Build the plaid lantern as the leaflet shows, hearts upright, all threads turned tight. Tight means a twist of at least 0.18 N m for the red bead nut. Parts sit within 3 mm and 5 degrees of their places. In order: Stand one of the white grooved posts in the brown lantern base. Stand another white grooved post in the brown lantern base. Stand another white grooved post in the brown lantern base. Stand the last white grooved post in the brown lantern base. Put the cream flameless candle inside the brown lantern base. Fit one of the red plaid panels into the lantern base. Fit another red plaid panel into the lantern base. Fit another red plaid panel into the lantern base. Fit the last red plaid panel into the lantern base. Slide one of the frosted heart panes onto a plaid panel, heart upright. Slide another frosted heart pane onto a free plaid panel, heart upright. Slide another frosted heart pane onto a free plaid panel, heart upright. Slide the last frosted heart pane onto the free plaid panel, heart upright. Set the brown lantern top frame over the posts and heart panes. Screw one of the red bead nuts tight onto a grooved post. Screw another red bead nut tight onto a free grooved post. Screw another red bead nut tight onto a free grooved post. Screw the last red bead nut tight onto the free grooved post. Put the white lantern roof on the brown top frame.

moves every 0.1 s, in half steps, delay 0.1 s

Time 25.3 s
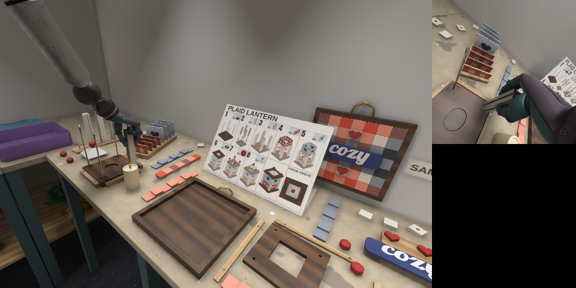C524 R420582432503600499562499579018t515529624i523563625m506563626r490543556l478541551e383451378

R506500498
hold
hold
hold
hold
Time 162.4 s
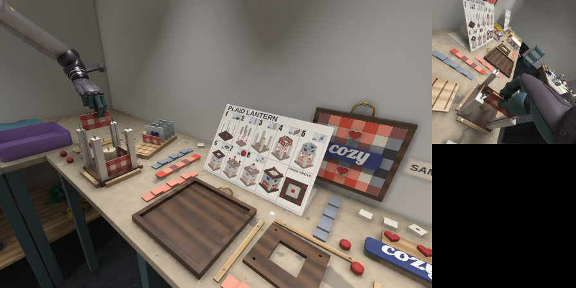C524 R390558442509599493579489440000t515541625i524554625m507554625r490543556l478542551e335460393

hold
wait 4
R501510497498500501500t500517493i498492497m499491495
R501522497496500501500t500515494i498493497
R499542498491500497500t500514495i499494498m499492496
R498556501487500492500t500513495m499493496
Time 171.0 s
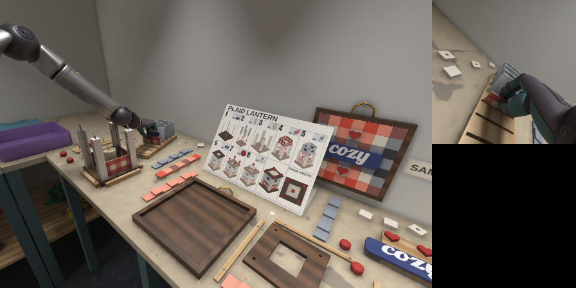C524 R420600489511594532530466589002t515538625i524555626m506554626r490540566l478539559e356498415

Rt501512496i499496498m500494497r500500498l500500499
Rt502520493i498494497m499491496r500500497l501500497
R501494497t502521492i498492496m499490495
R501488497i498491496r500500497l501501497
R501478497r500500497
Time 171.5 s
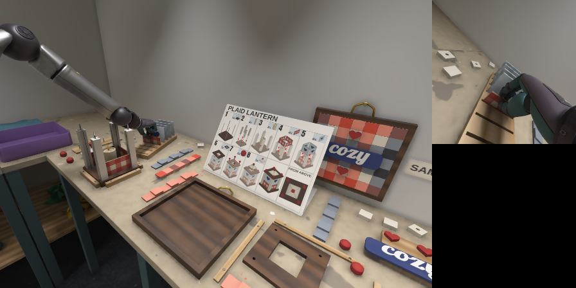C524 R420600489511594532530466589000t515540624i523554625m506554626r490540563l479539557e356498415

R499468498l500500498
R499464498r500500497l500500498
R499468498
R501474497r500501497l500501498
R501482497e499492498
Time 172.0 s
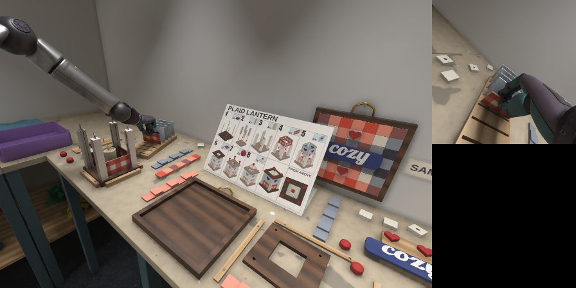C524 R420595489511594532530466589000t515540624i524554625m507553625r490540559l479540554e356494414

R501488497e499496498
Rr499501499l500501499e500500500
hold
hold
Rr500501499l500500499
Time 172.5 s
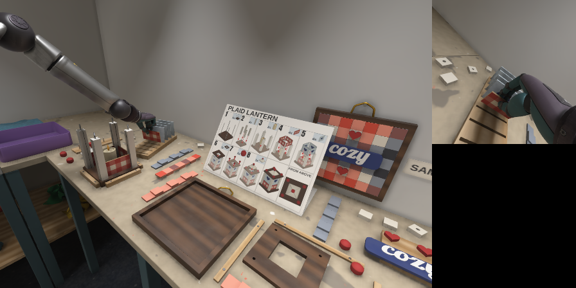C524 R420593489511594532530466589000t515540624i524554625m507553625r490542556l478542551e355492413

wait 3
R495462489497500502500
R490426478492500503500e499424472
R480390458482502505500e501374447
R471382438474502508500
R468392433469502508500
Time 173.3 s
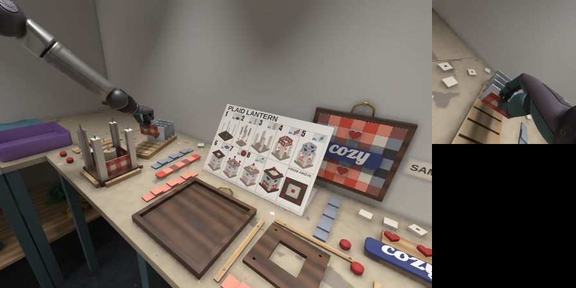C524 R418582485510596527531472591000t515540624i524554625m507553625r490542556l478542551e355482410

R471406433471502507500
R473416441474502505500e520400420
R471414440474502505500e466428441
R466408434471502507500e421450456
R462402420468504509500
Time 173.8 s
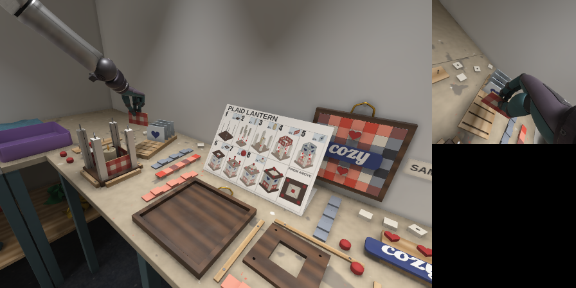C524 R412563473505599509533490594000t515540624i524554625m507553625r490542556l478542551e358458393

R459398408465506509500
R455406391470512505500
R446424377484518501500
R437452364498524494500
R433482357513528487500
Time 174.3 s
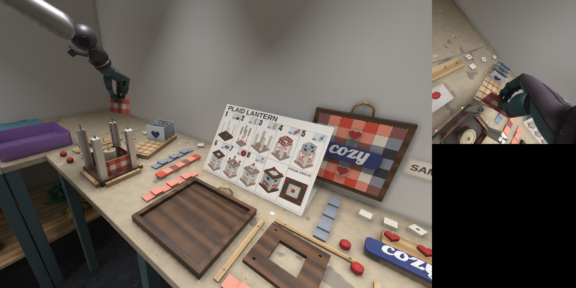C524 R402545453502600491539507592000t515540624i524554625m507553625r490542556l478542551e339448381

R430508352521532481500
R430526352526534478500
R437536367525532479500e488462383
R454542401517524482500e512476430
R474538438511514488500e520488475
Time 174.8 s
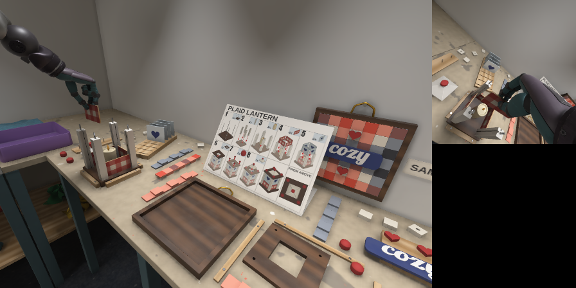C524 R389547425514599505558488581000t515540624i524554625m507553625r490542556l478542551e330436353

R488530467e517496501
R495520484502504496500e512498507
R496510491e509500503
hold
hold
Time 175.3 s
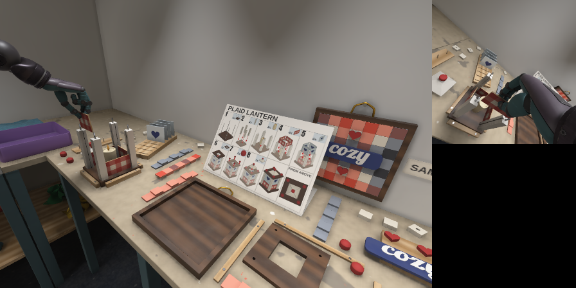C524 R386552420519598508561482577000t515540624i524554625m507553625r490542556l478542551e333434350

hold
hold
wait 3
R503506501498498501500
R506512501496496501500
R506516501496496501500
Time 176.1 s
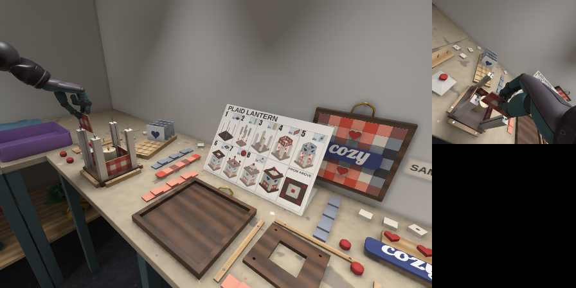C524 R387553420519598507561483578000t515540624i524554625m507553625r490542556l478542551e334434351

R504514499e520500516
R502510499e524498511
R501508497
R501506497
R501506497500498500500
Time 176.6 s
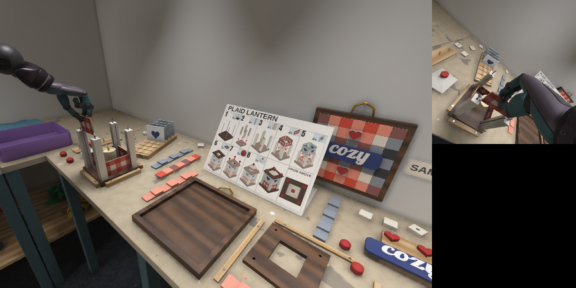C524 R387555420518598506559484579000t515540624i524554625m507553625r490542556l478542551e337435354

R499504496e520498501
R499502496500496500500
R501500497500500500500
R503500501500504500500t503519492i498492497r500501500
R499502503501502502500
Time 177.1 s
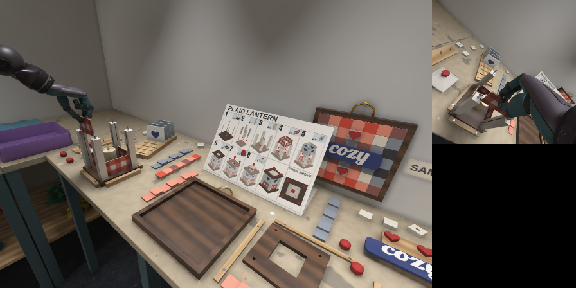C524 R387556420518598506559484579000t515540624i524554625m507553625r490542556l478542551e340434354

R494502502
R496504498502498503500
R498502497503500505500
R501502497504500507500e525496498
R501502497e525496498
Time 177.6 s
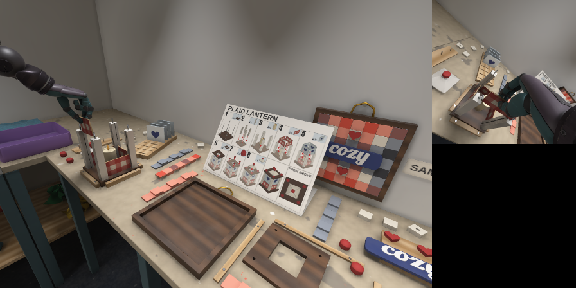C524 R386557421516598507560485579000t516540624i524554625m507553625r490543556l478542551e342434355

R501500497504502502500
R501500497504504502500
R502500499503500501500
R502500499501494502500
R502500499501496502500e521498496
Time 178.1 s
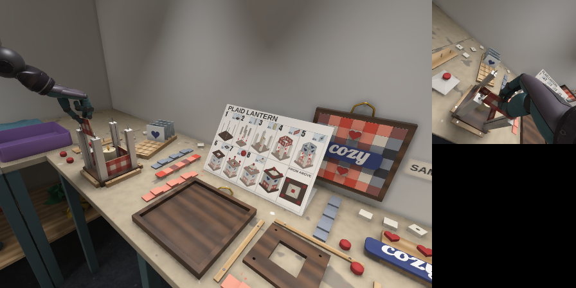C524 R387557421515599509560484578000t515540624i524554625m507553625r490543556l478542551e344434355

R502500496502500503500
R503502493503504505500
R506502491507502507500
hold
R506500494e528498496
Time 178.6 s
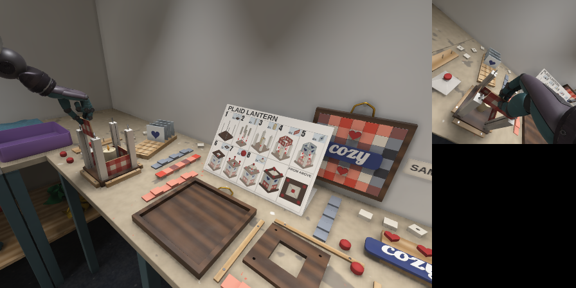C524 R387558420512599511560484578000t516540624i524554625m507553625r490543556l478542551e347433354

R504500495502500503500
hold
R502500496i498491496m499492496
Re511500498
hold
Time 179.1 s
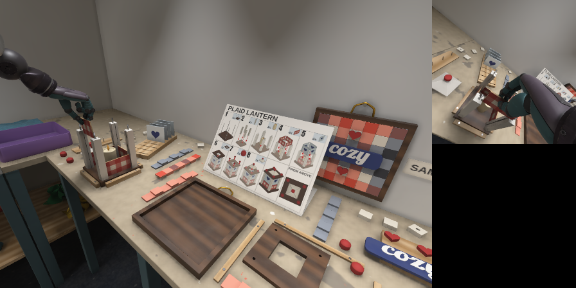C524 R388558420510599512561484578000t516540624i524554625m506553625r490543556l478542551e351433354

hold
hold
hold
R501494497e508498490
R501486497e509494480
R501480497
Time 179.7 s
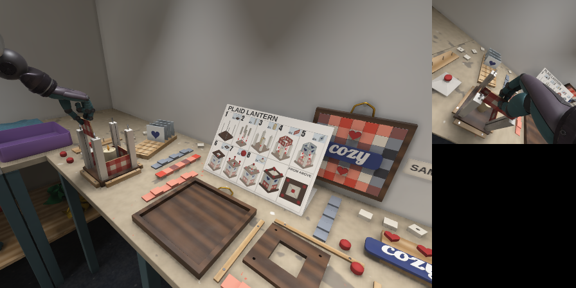C524 R387558420510599512561484578000t516540624i524554625m506553625r490543556l478542551e352433353

R499478498
R499480498
R501482497
Rt501518492
R502492499
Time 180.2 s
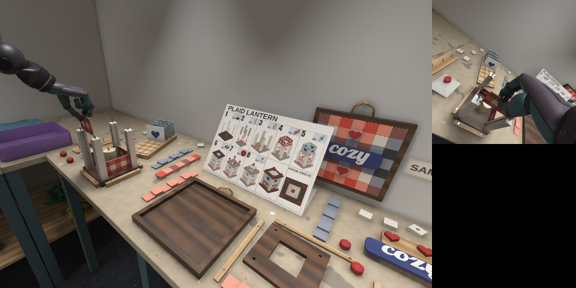C524 R387554420510599512561484578000t516540624i524554625m506553625r490543556l478542551e353432348

hold
hold
R501498497
hold
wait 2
R497502499495496496500
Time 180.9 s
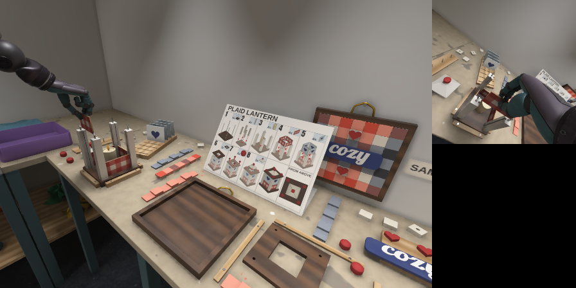C524 R388553420510599512561484578000t515540624i524554625m506553625r490543556l478542551e353431347

R496504501491494494500
R494508502491494494500
R497510499
R499510498
R501508497
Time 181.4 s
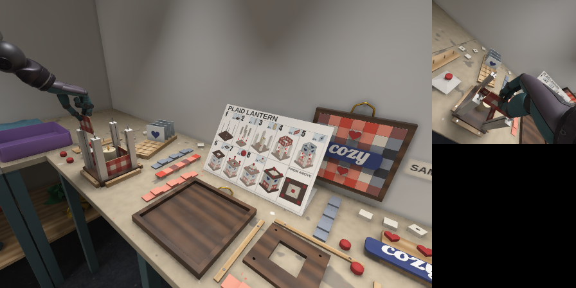C524 R387555420513599508558486580000t515540624i524554625m506553625r490543556l478542551e352432349

R501506497
R502506496
R503504498500502500500
R503502498500504500500
R501500497500500500500
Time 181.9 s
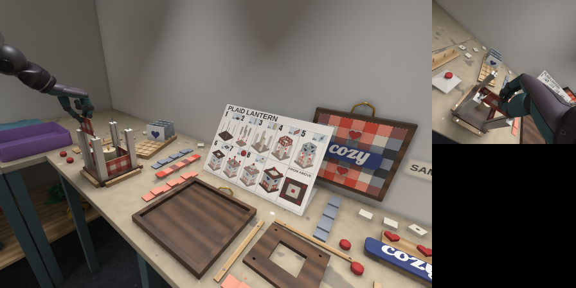C524 R387556420513599508558486580000t515540624i524554625m506553625r490543556l478542551e352432351

R496500493500496500500
R495500496500496500500
R494502502501502502500
R498502504502502503500
R500504500503502505500
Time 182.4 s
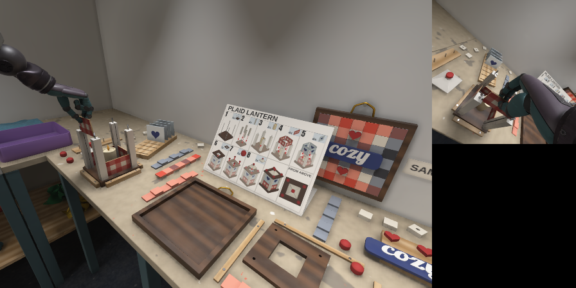C524 R386557420513599508558486580000t515540624i524554625m506553625r490543556l478542551e352432351

R502502496503500505500
R504502495505500504500
R502500496504496502500
R502500499502494503500
R501500497501500502500e512500497
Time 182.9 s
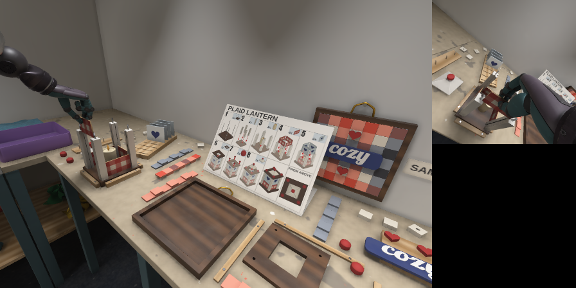C524 R387557420510599510558486580000t515540624i524554625m506553625r490543556l478542551e354432352

R498500497501508502500
R499500496503506501500
R502500496502500503500
R506502494503496505500
R509502492504498507500e526500495
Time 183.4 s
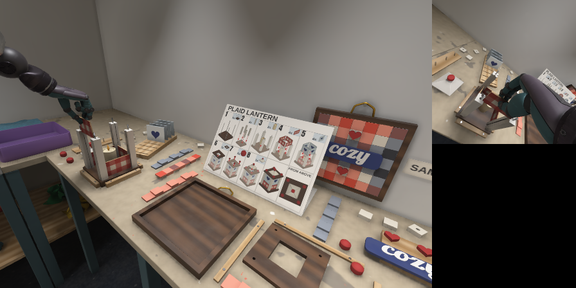C524 R387558420509599511559486579000t515540624i524554625m506553625r490543556l478542551e355433351

R506502491506500506500e527500494
hold
R504500495502500503500
hold
Re512500497
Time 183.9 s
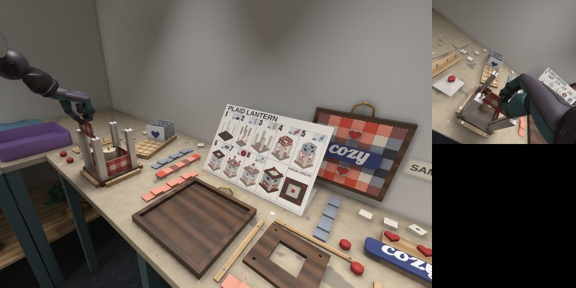C524 R387558420505599514559486579000t515540624i524554625m506553625r490543556l478542551e359432351

Rt501518493
hold
hold
hold
hold
R499510498499500498500t500516494i498492497m499493497e514504510
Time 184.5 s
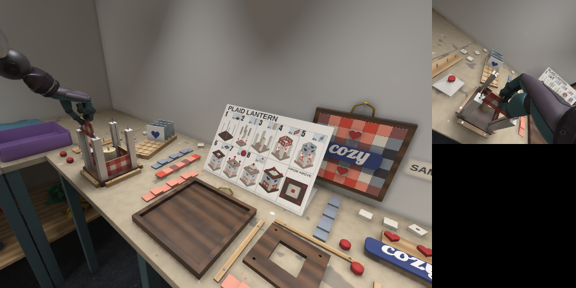C524 R388558420505599514559486579000t515540624i524554625m506553625r490543556l478542551e361432350

R498522497499500496500t500514495i499493498e525510527
R498542497502500492500t500513496m500494498e544522553
R498556497507500488500t500512496i499494498e562536577
R498570497513500487500m500495498e586556599
R495576496517500486500t500512496e608578611
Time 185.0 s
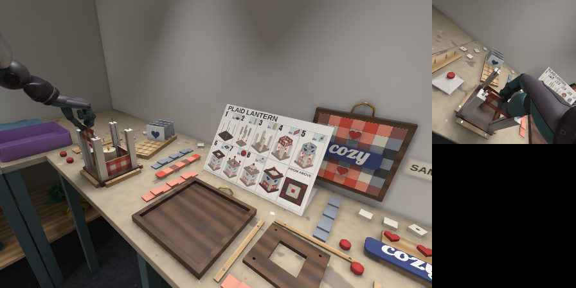C524 R387565420510598515559482579000t515540624i524554625m507553626r490543556l478542551e366435357

R495584496515498490500t500511496i499495498e624600613
R497592495510498493500e632618603
R498598497e632634588
R499600498e624642569
R499592498e608636549
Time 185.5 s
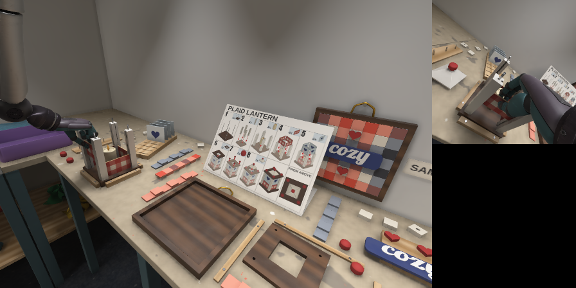C524 R387583420515596522557473578000t515540624i524554625m506553626r490543556l478542551e390454378

R501578497e587620531
R499556496e558588519
R499536496
R501518497
hold
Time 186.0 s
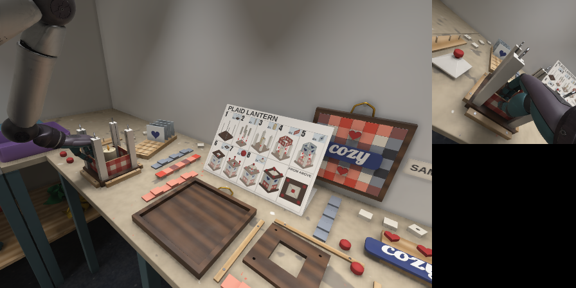C524 R387596420515596522557473578000t515540624i524554625m506553626r490543556l478542551e406476386

hold
Rt500509497
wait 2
Rt500505499i499497499m500497499
R501500497t500501500i500500501m500499500
Rt500498500i500502500m500502500
R499496498t500496500i500504500m500504500
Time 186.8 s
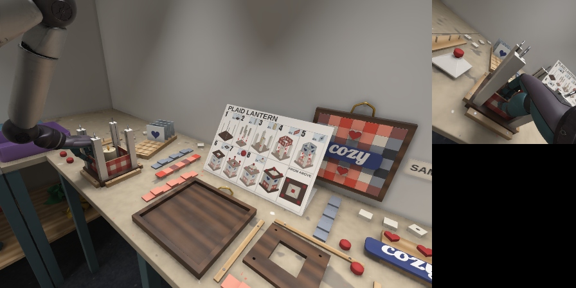C524 R387596420515596523557473578001t515539625i524556626m507554627r490543556l478542551e407477386

R498482497t500494499i500506499m500507499r500499502l500499501
R498462497i500504499r500500504l501497503
R499440496t500497500i500501500m500503499r500499504l501498505
R501420497r500499503e494422432
R501402497m500499500r500497504l500500502e484404413
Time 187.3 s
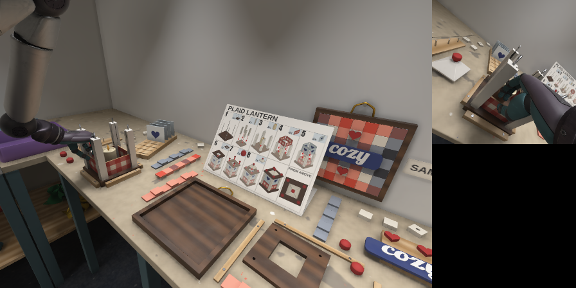C524 R387590420515596522557473578013t515533624i524561625m507561625r490542560l479539555e405472383

R501390497i499500500r500498504l500500502e462388398
R501384497r500499504e432374392
R499384498l501500502e407376387
R499400496
R499420496r500500501l500500502
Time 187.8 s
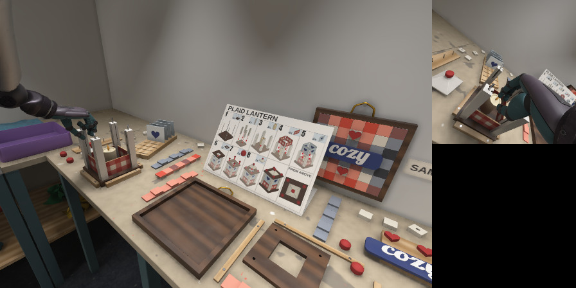C524 R387569420516596523557473578013t515533624i523560626m506560625r490540565l479539558e397449363

R499450496
hold
hold
hold
hold
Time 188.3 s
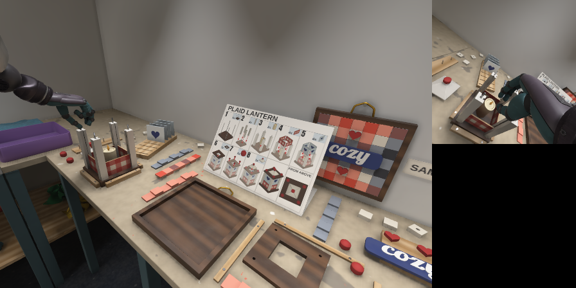C524 R387560420515596522557473578013t515533624i523560626m506560625r490540566l478539559e385439352

R501472497
R501446497
R501416497502502499500
R499402496
R501394497
